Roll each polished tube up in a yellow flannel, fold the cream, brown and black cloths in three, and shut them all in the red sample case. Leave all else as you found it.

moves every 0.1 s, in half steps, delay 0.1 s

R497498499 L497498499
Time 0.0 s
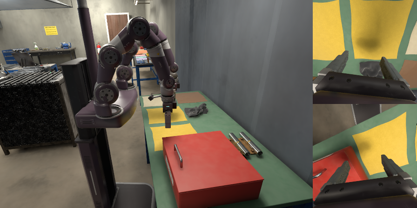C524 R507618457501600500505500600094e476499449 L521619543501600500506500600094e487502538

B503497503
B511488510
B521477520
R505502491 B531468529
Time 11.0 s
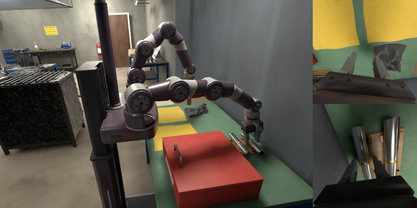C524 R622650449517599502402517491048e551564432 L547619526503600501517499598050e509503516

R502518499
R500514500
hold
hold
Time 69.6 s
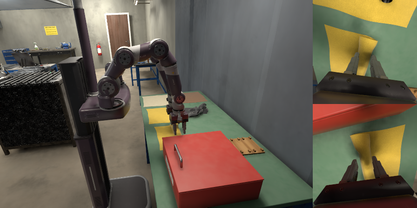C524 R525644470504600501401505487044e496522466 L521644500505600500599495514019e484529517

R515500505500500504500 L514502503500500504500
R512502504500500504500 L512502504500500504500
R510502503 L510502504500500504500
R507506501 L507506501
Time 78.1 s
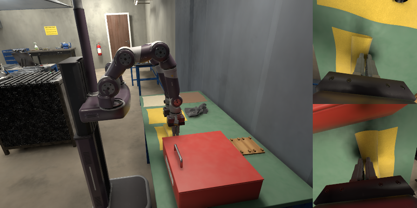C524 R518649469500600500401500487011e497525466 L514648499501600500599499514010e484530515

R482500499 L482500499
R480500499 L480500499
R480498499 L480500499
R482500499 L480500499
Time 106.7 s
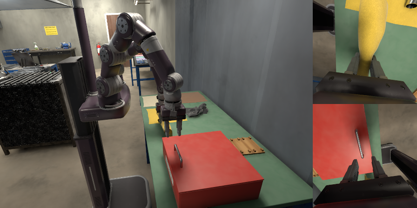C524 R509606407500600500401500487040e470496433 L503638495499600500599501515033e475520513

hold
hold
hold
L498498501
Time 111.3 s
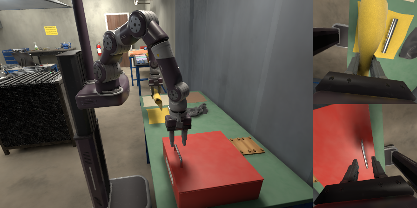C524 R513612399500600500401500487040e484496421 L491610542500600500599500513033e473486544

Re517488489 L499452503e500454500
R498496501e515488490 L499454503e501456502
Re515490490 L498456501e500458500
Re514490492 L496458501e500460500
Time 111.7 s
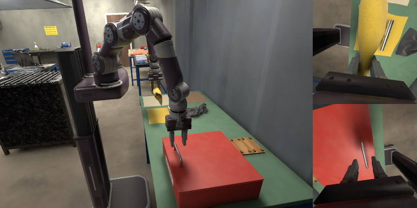C524 R513612399500600500401500487040e487493418 L491600542500600500599500513033e473476544

R497496503e512492493 L496462501e500462500
Re510492494 L496466501e501466502
Re509494494 L498468501e500470500
Re507496495 L499472503e500474500
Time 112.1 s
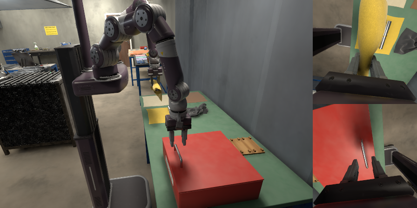C524 R513612399500600500401500487040e490491417 L491593542500600500599500513033e474468544

R498496501e505496496 L497476503e500478500
Re506496498 L496482501e500484500
L498486501e500490500
R496496501
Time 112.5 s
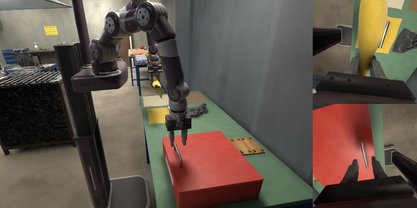C524 R513612399500600500401500487040e491490416 L491588542500600500599500513033e474464544

hold
hold
hold
hold
R497496503 B501499500
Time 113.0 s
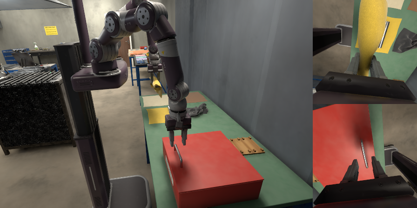C524 R513612399501600500401501487040e491490415 L491588542500600500599500513033e474463544

R493496505 B502498500
R491498506 B503497500
R490498506 B504496500
R487498510 B505495500
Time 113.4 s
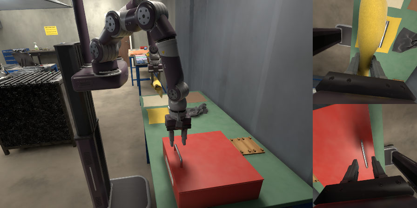C524 R513612399501600500401501487040e492490415 L492588541500600500599500513033e474463543

R485498510 B506495500
R483498511 B507494499
R482496514 B507493499
R480496514 B508493500
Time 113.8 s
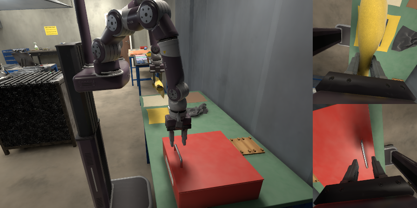C524 R513612399501600500401501487040e494489413 L495588539500600500599500513033e477463542

R482498514 B508493500
R480498514 B508493500
R482498514 B507493500
R481496512 B507493500
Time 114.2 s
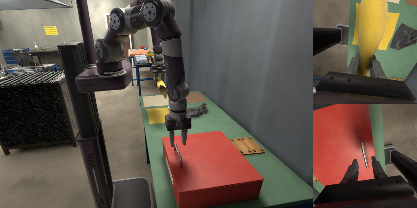C524 R514612399501600500401501487040e497488412 L499588537500600500599500513033e481463539

R483496511 B507493499
R483498511 B506494499
R487498510 B505495500
R488498509 B505496500
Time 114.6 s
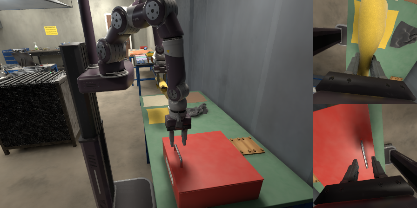C524 R513612399501600500401501487040e499487409 L502588534500600500599500513033e484463537

R490496508 B504497500
R492498507 L497498503
B501499500
hold
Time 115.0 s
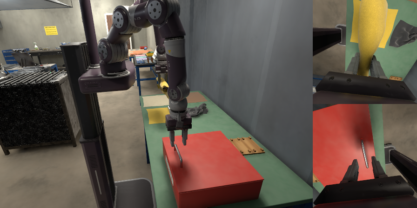C524 R514612399501600500401501487040e501486409 L503588534500600500599500513033e486463536

R494496502 B501498500
R493498505 B502498500
R490498506 B504497500
R488498509 B505496500
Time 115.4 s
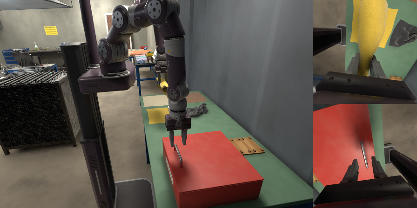C524 R513612399501600500401501487040e501486408 L504588533500600500599500513033e486463535

R487498510 B506494500
R483498511 B506494499
R481498512 B507493499
R480498514 B507493500
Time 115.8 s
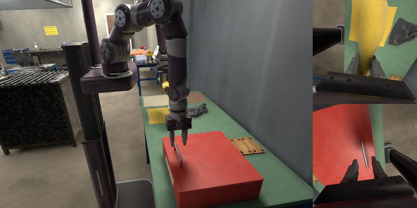C524 R514612399501600500401501487040e503486407 L507588531500600500599500513033e489463533

R482498514 B508493500
R482498514500498500500 B508493500
R482498514 B508493500
R482498514 B507493500
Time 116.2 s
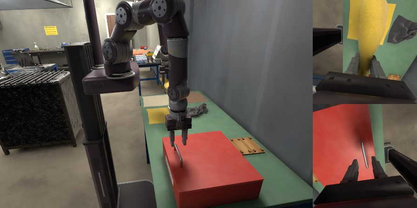C524 R514612399501600500401501487040e505485406 L510588528500600500599500513033e493463531

R481496512 B507493499
R483496511 B506494499
R485498510 B505495500
R488498509 B504496500
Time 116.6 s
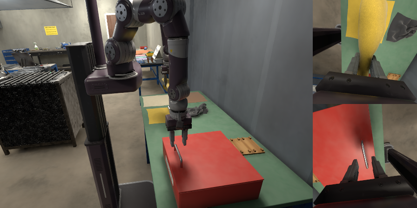C524 R514612398501600500401501487040e505485405 L514588526500600500599500513033e496463528

R490498508 B504497500
R491498506
R495498504 B501499500
R495498504
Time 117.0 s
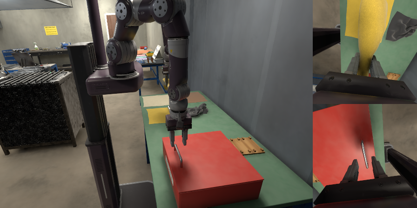C524 R514612398501600500401501487040e505485405 L515588525500600500599500513033e498463527

R493498505 B501498500
R491498506 B503497500
R490498506 B504496500
R490500506 B505496500
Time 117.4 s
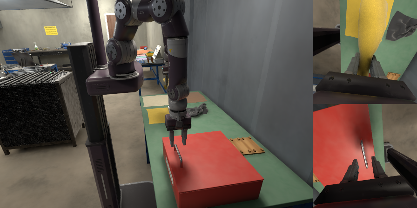C524 R514611399501600500401501487040e505485405 L515588525500600500599500513033e498463527

R487500510 B506495500
R484498513 B507494499
R482498514 B507493499
R481498512 B507493500
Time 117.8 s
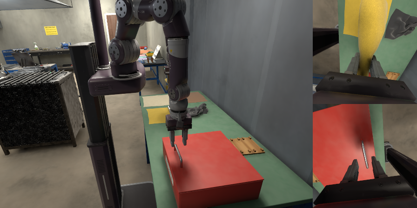C524 R514612399501600500401501487040e505485405 L519588523500600500599500512033e501463525

R481498512 B507493500
R481498512 B508493500
R480498514 B508493500
R482498514 B507493500
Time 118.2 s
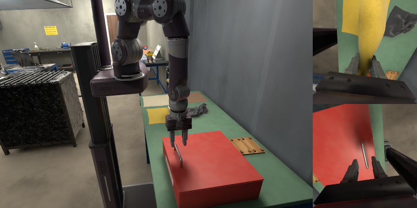C524 R514612398501600500401501487040e505485405 L522588520500600500599500512033e505463522

R484498513 B506494499
R485498510 B506494499
R486498508 B505495500
R490498506 B504496500
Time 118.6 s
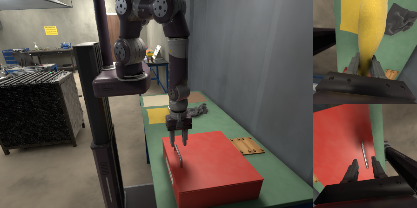C524 R514612398501600500401501487040e505485405 L525588518500600500599500512033e508463520

R492498507 B503498500
R494498507
B501499500
R493498505
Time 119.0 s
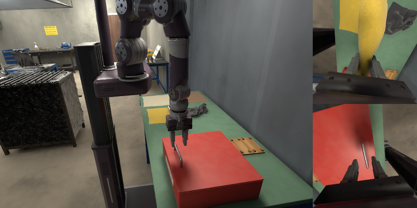C524 R514612398501600500401501487040e506485405 L526588517500600500599500512033e509463519

R493498503 B502498500
R491498504 B503497500
R490498506 B505496500
R488500509 B505495500
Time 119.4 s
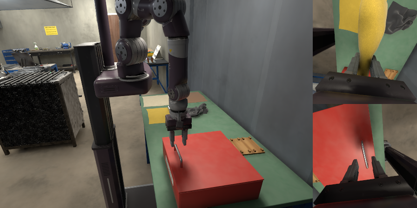C524 R514611398501600500401501487040e506485405 L527588516500600500599500512033e510463518

R486498512 B506494499
R483498511 B507494499
R481498512 B508493500
R482498514 B508493500
